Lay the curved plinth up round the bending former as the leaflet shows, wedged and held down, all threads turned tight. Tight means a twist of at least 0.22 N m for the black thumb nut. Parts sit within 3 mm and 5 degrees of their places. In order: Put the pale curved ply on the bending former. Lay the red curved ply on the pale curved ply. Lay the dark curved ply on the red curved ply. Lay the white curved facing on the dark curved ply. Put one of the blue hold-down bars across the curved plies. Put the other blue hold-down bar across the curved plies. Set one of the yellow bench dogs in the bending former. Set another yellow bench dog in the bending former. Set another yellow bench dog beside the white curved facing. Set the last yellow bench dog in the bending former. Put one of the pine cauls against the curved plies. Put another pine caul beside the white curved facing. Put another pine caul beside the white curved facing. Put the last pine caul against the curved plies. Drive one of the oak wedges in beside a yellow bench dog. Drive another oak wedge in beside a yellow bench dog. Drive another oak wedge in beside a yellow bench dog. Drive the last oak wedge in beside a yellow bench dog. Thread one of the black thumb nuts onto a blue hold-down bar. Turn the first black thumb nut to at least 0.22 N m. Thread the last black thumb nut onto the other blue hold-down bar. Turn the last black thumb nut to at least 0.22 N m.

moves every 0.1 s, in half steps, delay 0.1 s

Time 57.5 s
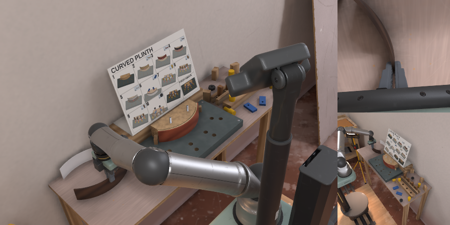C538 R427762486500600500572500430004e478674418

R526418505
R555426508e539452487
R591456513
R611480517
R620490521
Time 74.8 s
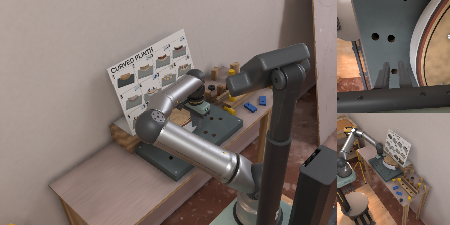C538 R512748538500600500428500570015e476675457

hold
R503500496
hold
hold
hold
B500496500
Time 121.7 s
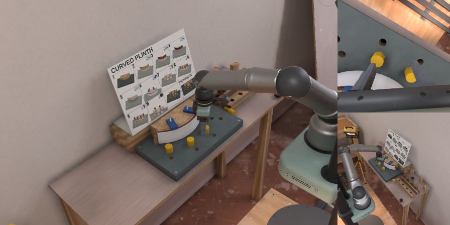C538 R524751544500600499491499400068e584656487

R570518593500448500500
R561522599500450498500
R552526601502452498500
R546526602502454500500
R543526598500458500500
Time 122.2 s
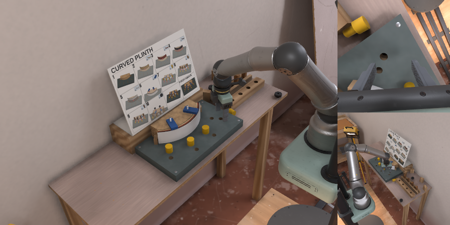C538 R542757570500600500538500408068e582649508

R537522586500462500500
R527516564502470500500
R517510542502480500500
R508506520
hold
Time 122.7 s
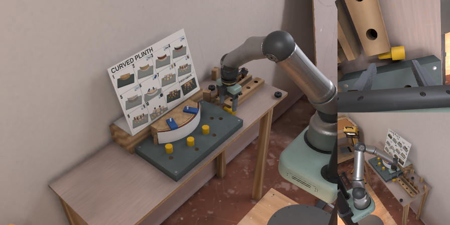C538 R550762588500600500562500422068e578650521

R500500500
hold
hold
hold
R500516500
R500532500
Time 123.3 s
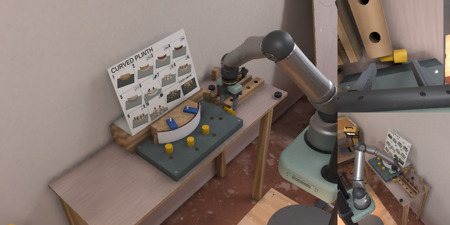C538 R550763588500600500562501422068e578650521

R498542500502500500500
R500542500
R500532500
R500520502
R500510500
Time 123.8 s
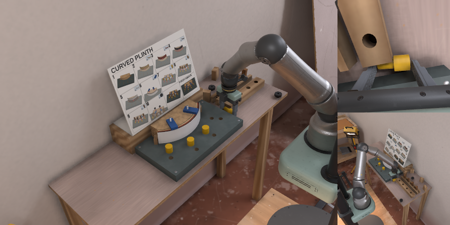C538 R550773588500600501562501422068e573655524

hold
hold
hold
R500500500500500500460
R500500500500500500460
R500500500500500500460
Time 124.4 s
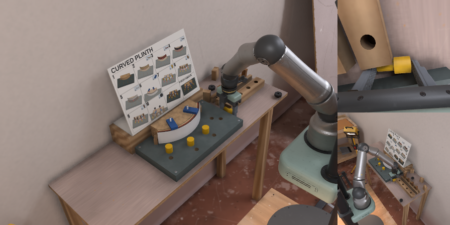C538 R550773588500600501562501422058e573655524

R500500500500500500490
R498486500500502500490
R498462500500506500490
R489442496498520500500
R472432489498542500500
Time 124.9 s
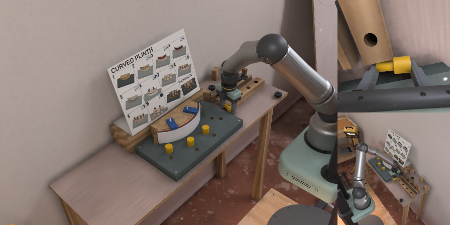C538 R549766588499600501556501417058e575652521

R452448483498558498500
R439482476498564498500
R439508478498550498500
R449514480500524500500
R468512488
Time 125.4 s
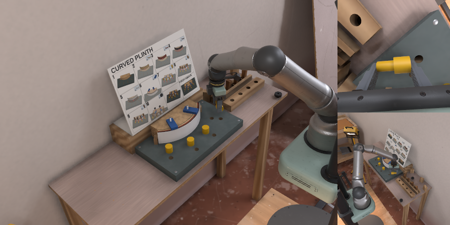C538 R534761583501600500515500401058e570660511

R487506495
hold
R500500500
hold
R500506500
R500516500
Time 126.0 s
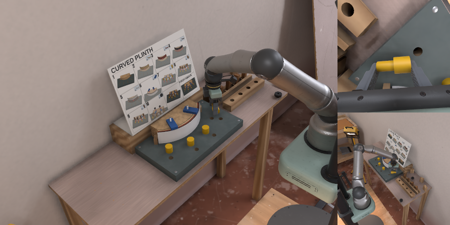C538 R532762582501600500515500401058e569661511

R500518500
hold
R500502500
hold
hold
R500500500500500500510
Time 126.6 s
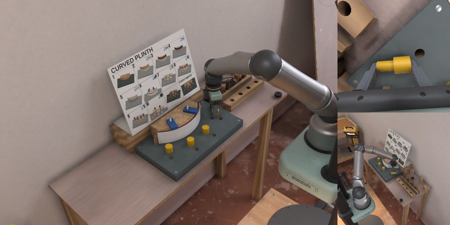C538 R532764582501600500515500401058e568662512

hold
hold
hold
R500490500
R500468500
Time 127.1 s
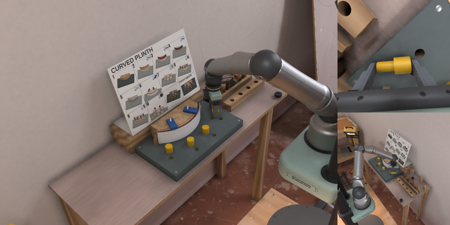C538 R532764582501600500515500401068e568661511

R508444491
R520426479
R538424460
R555436443
R563448435
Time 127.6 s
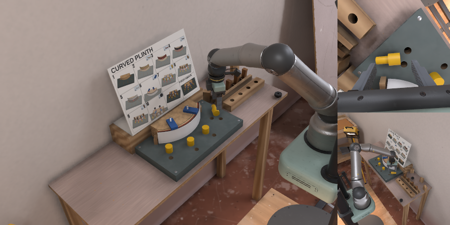C538 R537749577500600500515500401068e578652506

R561454438
R550464448
R536474462
R520486479
R510496492
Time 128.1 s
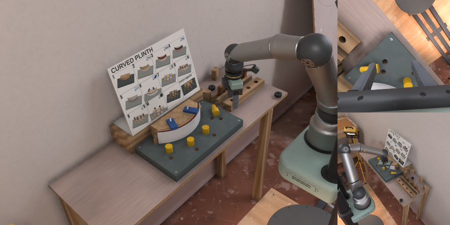C538 R551737562500600500515500401068e601641496

R502500498
hold
hold
hold
R502498498
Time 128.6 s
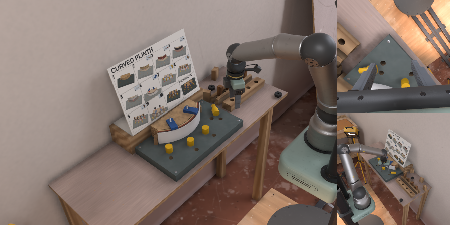C538 R552737561501600500515500401068e602641496

R505494497500498500500
R507492497500496498500
R509490496500496498500
R513486494500494498500
R518482493500494498500e528486503
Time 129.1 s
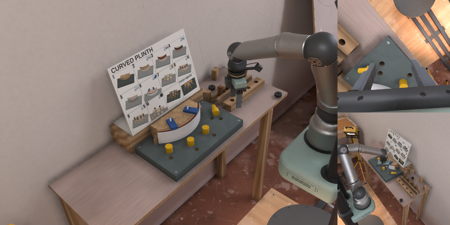C538 R554734560502600500518500402068e605640495

R520482492498494498500e531484506
R524482492499492496500e533486508
R528482493499490494500e537486511
R532482494497490493500e538484513
R534482494497490493500e539482518
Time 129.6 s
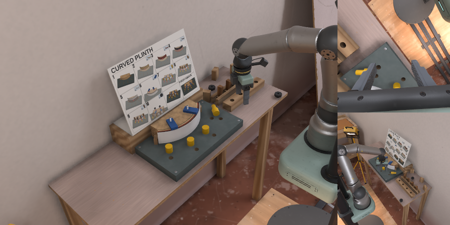C538 R561729558506600499526498403068e615635498

R538484495498488491500e543482522
R541486498498488489500e543482529
R540488502498488489500e541484532
R534492502498486489500e536486533
R522492502501482492500e533488529
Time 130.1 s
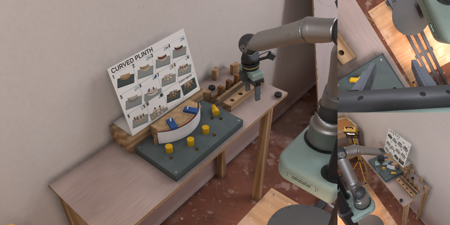C538 R572725558514599498537493407068e626631505

R509492504507480495500e530490524
R501494504509480496500e526492525
R499494506509478496500e523494527
R497496506509478496500e521494528
R495498505509478496500e517494530
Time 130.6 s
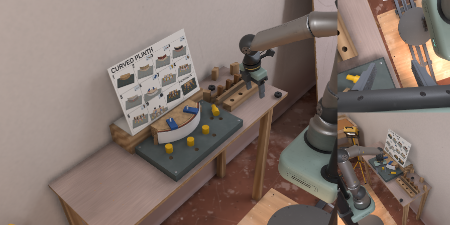C538 R573724559518598508553497415068e632629511

R493500507509476496500e512494533
R490502508509476496500e508496532
R488506508511476496500e502498531
R484508507511476494500e496498532
R482508507511474494500e492498531
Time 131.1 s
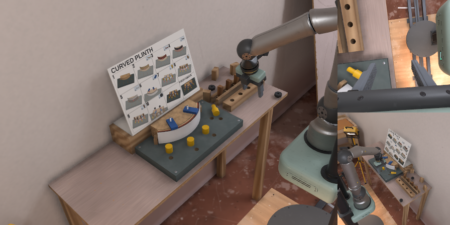C538 R570724561519596521571502429068e635628519

R478510506511474494500e489500528
R477510504511474494500e485502524
R475512503511476494500e482502521
R473512501511474494500
R472512499511474496500
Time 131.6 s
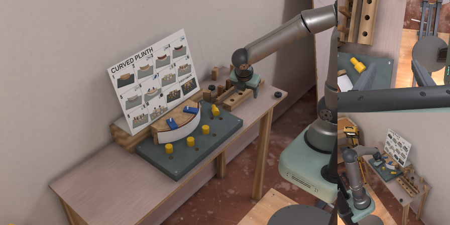C538 R563728563517591537587503451068e630628528

R470514496513474496500
R471514494513476494500e470502507
R469514492513476494500e470504498
R465514489515472495500e468504496
R465512489513474496500e471504494
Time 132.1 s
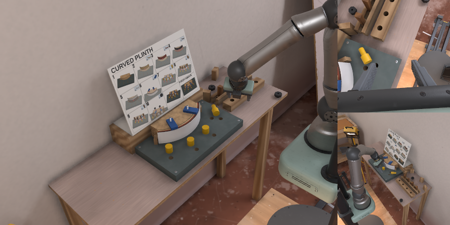C538 R555731561511585552597504474068e622629530

R469510490513478496500e475504493
R470510486513478496500e475506491
R470510486513478498500e478506490
R474506487511480498500e480504488
R476506485511482498500e480504486
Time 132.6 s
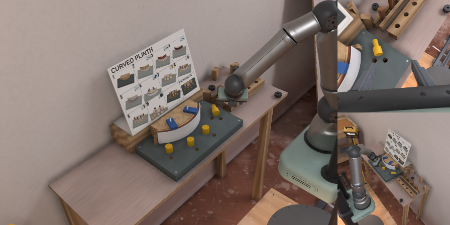C538 R547734558502578562600502495068e615630527

R476506485511484498500e482504486
R478506486508484500500e484506487
R480504486508486500500e488504488
R484502487506488499500e490504488
R486502489506490499500e492502490
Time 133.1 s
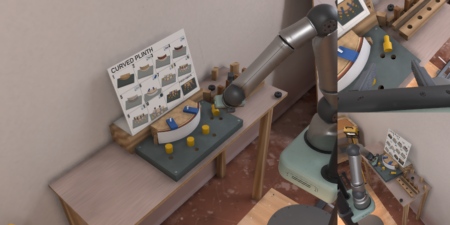C538 R541735554493573568600501509068e611632524

R489502492504490499500e492502490
R491502494504492499500e495502493
R493502495
R496500497502498500500
R498500498
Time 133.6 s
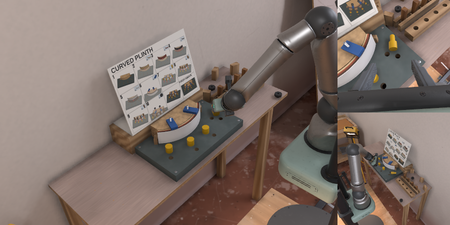C538 R539736552490571570599500515068e610632522

hold
hold
hold
R499516518500500500471
R495536538
R492554555
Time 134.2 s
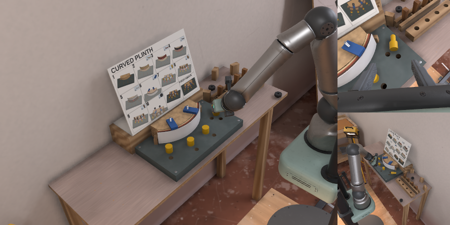C538 R538738555490571570599500515044e607633523

R490562561
R492554551
R495536536
R499518518
hold
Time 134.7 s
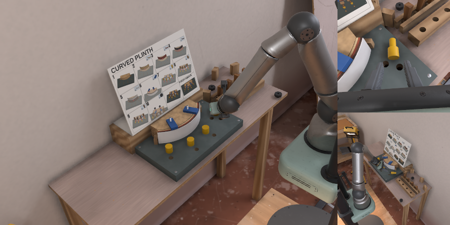C538 R536751568490571570599500515039e597638525

hold
hold
R497516516
R494532533
R490542543
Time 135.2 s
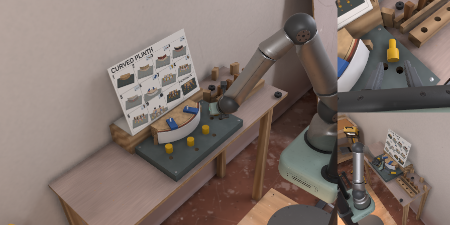C538 R536755571490571570599500515039e593639526

R494542542
R496532532
R496520522
R498510510
hold
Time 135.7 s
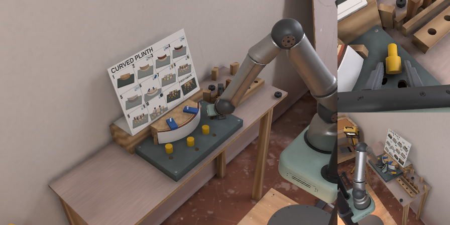C538 R534762579490571570599500515039e586644528

hold
hold
R500500500500500502461
hold
hold
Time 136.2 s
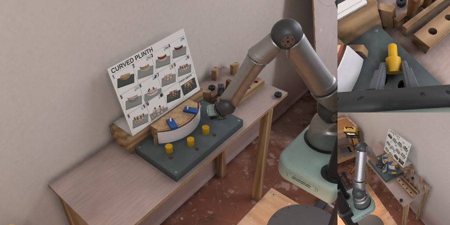C538 R534762579489571570599501515028e586644528

hold
R500498500
R500490500496502499500
R500482500490506500500
R500482498479512502500
R503486494469518502500
R501486492463520503500
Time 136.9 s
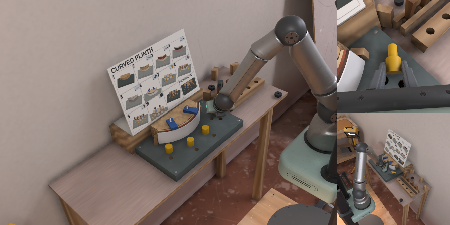C538 R535759578493578562600503508028e592640532

R499486494459522502500
R497488493459522502500
R497490493458522504500
R498492491460522507500
R498494491460520507500
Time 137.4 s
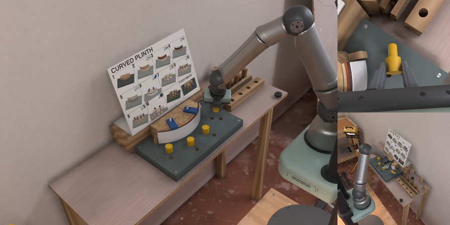C538 R534756576499596529599505485028e599638543

R496496491461520511500
R494498491463520515500
R496498491462520517500
R495496493462522517500
R493496493462522517500
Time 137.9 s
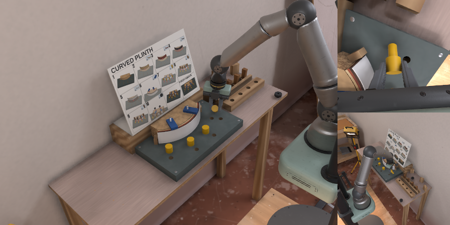C538 R533755574489599495593508464028e605638554

R493498493464520518500
R493498493464520518500
R493494493462520517500
R491494494462520517500
R491496496462520517500e521518549
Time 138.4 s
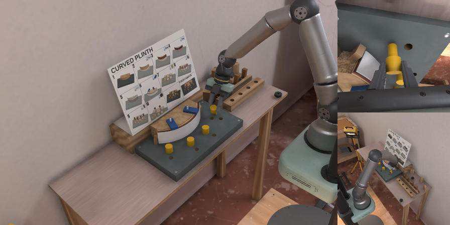C538 R531754572471590468584508446028e610640565

R493496497466520516500e520518546
R493494497471518515500e522518545
R494496497477512512500e518516536
R496498499484508509500
hold
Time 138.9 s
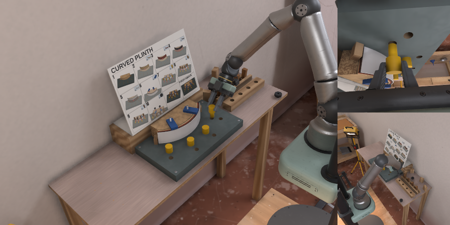C538 R529752571452572450572501431028e616646578

hold
hold
hold
R500506500
R500510498
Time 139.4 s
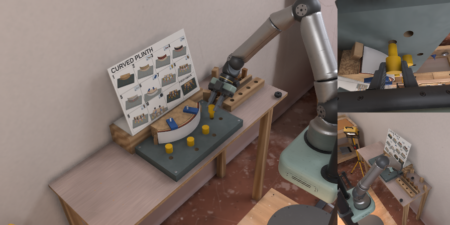C538 R528753571450570449572500430028e616646578

R500514498
R500516500
R500522502
R500528500
R500528500
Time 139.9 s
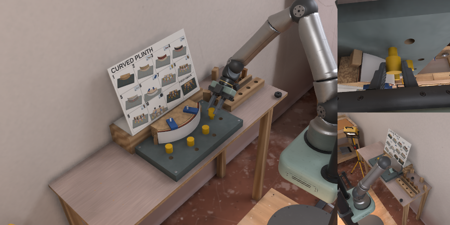C538 R528758571450570449572500430028e615649582

R500522500
R500514500
R500510500
hold
hold
